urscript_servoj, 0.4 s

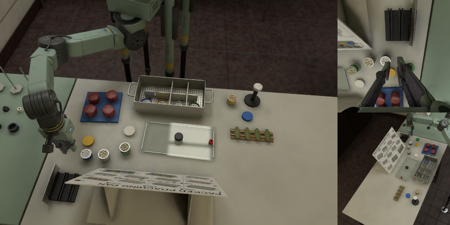R joints 31 106 -78 71 -78 107 27, 808 63 119, -1 0 -100, 29 -96 0, 17. Torso joints 609. Base. Camera 1063 543 933, -53 -22 -82, -39 92 0
servoj([0.5446, 1.8547, -1.3546, 1.2424, -1.3532, 1.8664, 0.4665])
rq_move(219)
set_torso([0.609])
set_base([0.000, 0.000, 0.0000])

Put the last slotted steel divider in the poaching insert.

servoj([0.3932, 1.8328, -1.4452, 0.8496, -1.4540, 1.8372, 0.1841])
